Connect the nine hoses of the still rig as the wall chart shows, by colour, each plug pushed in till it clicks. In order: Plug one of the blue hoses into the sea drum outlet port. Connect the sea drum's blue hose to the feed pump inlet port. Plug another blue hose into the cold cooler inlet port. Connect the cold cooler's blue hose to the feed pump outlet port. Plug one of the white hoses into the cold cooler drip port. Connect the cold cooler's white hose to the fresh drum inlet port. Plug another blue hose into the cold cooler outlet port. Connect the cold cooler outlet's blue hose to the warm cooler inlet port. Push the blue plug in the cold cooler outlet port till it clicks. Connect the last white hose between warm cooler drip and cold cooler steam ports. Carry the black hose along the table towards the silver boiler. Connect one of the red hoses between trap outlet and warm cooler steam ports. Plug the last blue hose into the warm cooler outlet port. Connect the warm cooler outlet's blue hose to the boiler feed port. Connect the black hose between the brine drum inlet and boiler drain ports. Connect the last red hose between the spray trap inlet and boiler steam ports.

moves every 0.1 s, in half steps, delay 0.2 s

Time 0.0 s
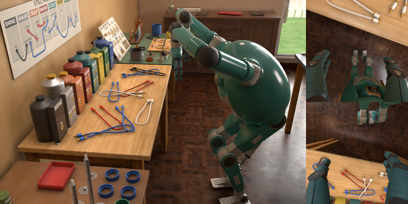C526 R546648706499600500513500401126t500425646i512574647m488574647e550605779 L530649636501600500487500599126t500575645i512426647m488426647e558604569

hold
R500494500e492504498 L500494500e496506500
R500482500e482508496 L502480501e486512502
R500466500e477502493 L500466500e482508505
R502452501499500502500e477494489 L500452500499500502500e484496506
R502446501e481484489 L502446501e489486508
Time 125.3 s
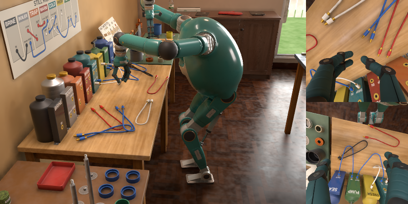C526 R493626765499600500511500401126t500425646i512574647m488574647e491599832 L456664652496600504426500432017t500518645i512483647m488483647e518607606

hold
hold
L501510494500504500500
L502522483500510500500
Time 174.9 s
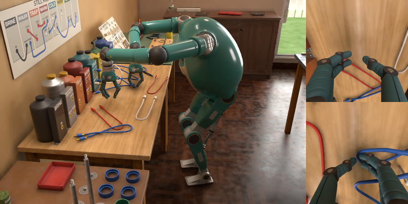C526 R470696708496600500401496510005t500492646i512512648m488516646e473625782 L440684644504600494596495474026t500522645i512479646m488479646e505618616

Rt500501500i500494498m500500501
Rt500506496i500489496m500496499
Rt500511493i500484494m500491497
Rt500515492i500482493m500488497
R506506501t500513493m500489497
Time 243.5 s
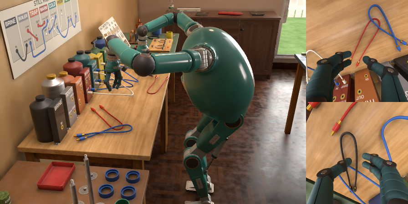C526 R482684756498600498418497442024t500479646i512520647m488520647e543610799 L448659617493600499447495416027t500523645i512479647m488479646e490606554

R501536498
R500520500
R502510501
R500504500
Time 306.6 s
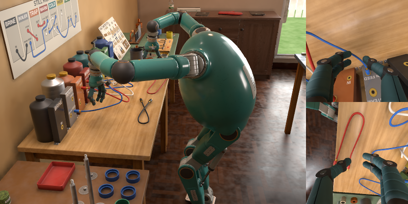C526 R496663717495600505401495487027t500477645i512521647m488521647e547604772 L435671605492600503442498419026t500522645i512479646m488479647e473607535

L619506547498566499500
L612510562498566499500e471504537
L603512577498562499500
L595514589498558499500
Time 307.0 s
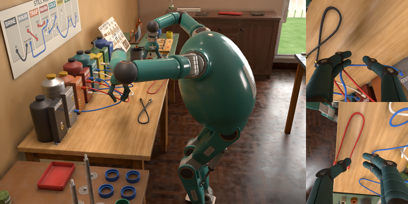C526 R496663717495600505401495487027t500477645i512521647m488521647e547604772 L462672613494600504410496457026t500522645i512479646m488479647e471607538

L588516597500554500500
L583518599500552500500e452524630
L573522596500548500500e467522635
L564526592500542500500e480524628
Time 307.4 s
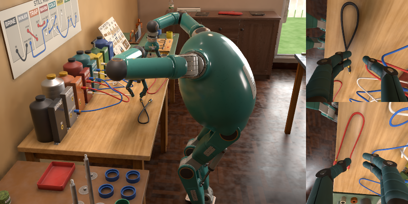C526 R496663717495600505401495487027t500477645i512521647m488521647e547605772 L483676633496600506400496500026t500522645i512479646m488479647e459612564

L546526578500530500500
L528524561500520500500
L516518541502512501500
L509514527502508501500
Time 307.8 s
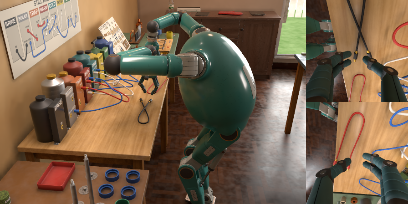C526 R496663717495600505401495487027t500477645i512521647m488521647e547605772 L495681651497600506404495527026t500522645i512479646m488479647e456617588

L505508513
L502502505
hold
L500500500
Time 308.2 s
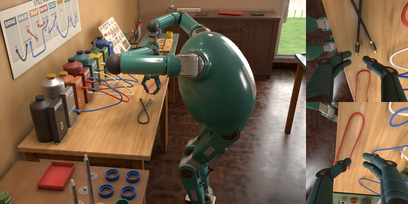C526 R496663717495600505401495487027t500477645i512521647m488521647e547605772 L497684657497600506406495532026t500522645i512479646m488479647e456619592

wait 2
L494510490
L487522480
L489540481
L493554488501500498500
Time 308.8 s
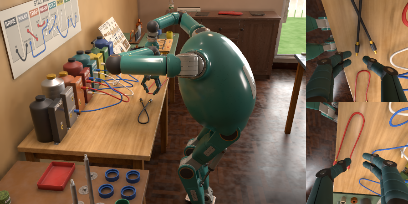C526 R496663717495600505401495487027t500477645i512521647m488521647e547605772 L496685655497600506406495532026t500522645i512479646m488479647e456620589

L496550494
L499536497
L500520500
L500510500
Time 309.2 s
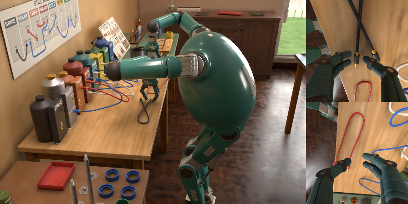C526 R496663717495600505401495487027t500477645i512521647m488521647e547605772 L495695653498600507405496532026t500522645i512479646m488479647e456627587

hold
Li500499501
hold
hold
Lt500495500i500503501m500505500
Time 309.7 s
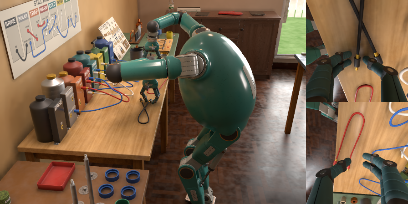C526 R496663717495600505401495487027t500477645i512521647m488521647e547605772 L495697653498600507405496532026t500522645i512480646m488479647e456627587

hold
Lt500495500m500505500
Lt500495500i500503501m500505500
Lt500495500i500504501m500505500
Lt500495500m500505500
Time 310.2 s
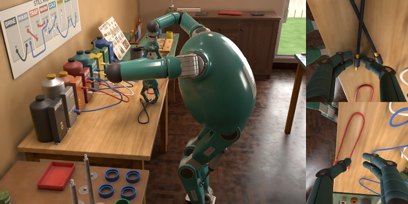C526 R496663717495600505401495487027t500477645i512521647m488521647e547605772 L495697653498600506405496532017t500517645i512481646m488484647e456627587

Lt500500499m500500499
Lt500501499i500505500m500500499
hold
Li500505500
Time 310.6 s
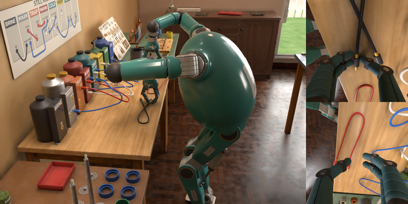C526 R496663717495600505401495487027t500477645i512521647m488521647e547605772 L495697653498600506405496532015t500516645i512483646m488485647e456627587

L497504501
Li500504500
hold
Li500503501
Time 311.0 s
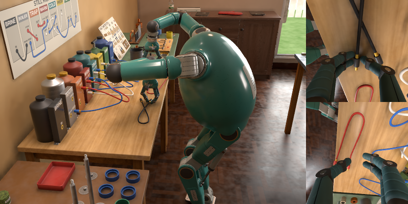C526 R496663717495600505401495487027t500477645i512521647m488521647e547605772 L495697653498600507405496532013t500516645i512487646m488485646e456627587

Li500503501
Li500503501
Li500499500
Lt500493497i500504498m500505498
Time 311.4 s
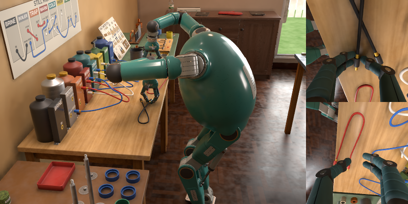C526 R496663717494600505401495487027t500477645i512521647m488521647e547605772 L495697653498600507405496532013t500517645i512489646m488485646e456627587

Lt500486494i500509496m500511496
Lt500482492i500514495m500514495
Li500513495m500513495
hold
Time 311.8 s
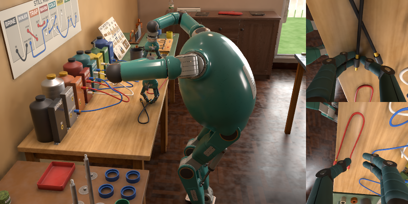C526 R496663717495600505401495487027t500477645i512521647m488521647e547605772 L495697653498600507405496532009t500514644i512490645m488487646e456627587

Lm500513495
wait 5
L497500501
L496486500500498500500t500478489i500516493m500517493
L493468501500492500500t500477488i500517492m500518492
L486448502500476500500i500518492
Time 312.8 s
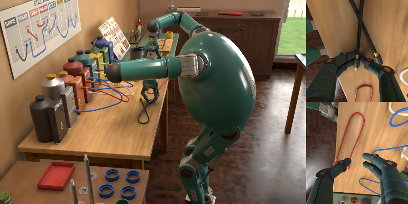C526 R496663717495600505401495487027t500477645i512521647m488521647e547605772 L495697653498600507405496532008t500514644i512490645m488487646e456627586

L478438505500460500500
L469438509500448500500
L467446513500444500500
L471456510500450500500e501466503
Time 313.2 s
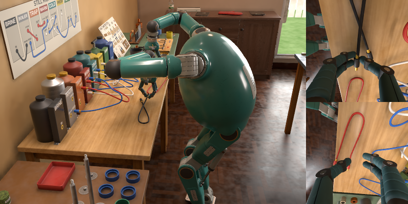C526 R496663717495600505401495487027t500477645i512521647m488521647e547605772 L491685654496600506401495510008t500514644i512490646m488487646e456619585

L476464508500458500500
L484476506500472500500
L489486504500482500500
L492494503500490500500
